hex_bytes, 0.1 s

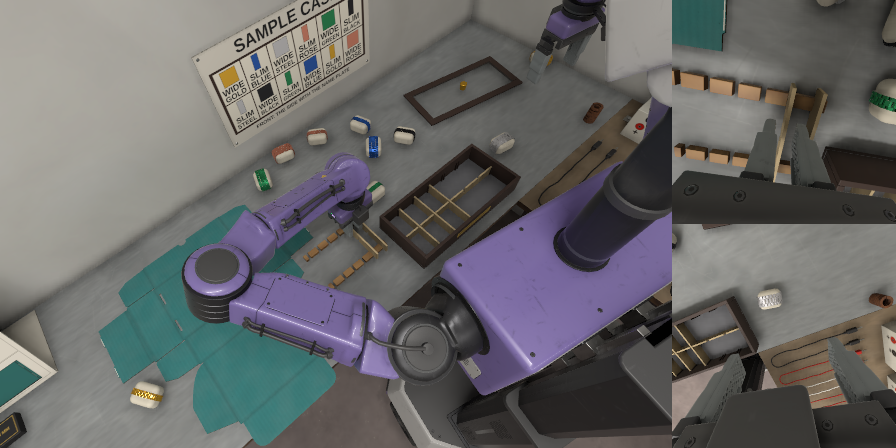R 422 576 713, 0 100 0, 88 0 48, 94. L -36 801 462, 0 100 0, 76 0 65, 20. Base. Camera 846, -8 86 51, 100 10 0

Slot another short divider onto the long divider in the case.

8008008008008008000007FD806850800800800C90800800800
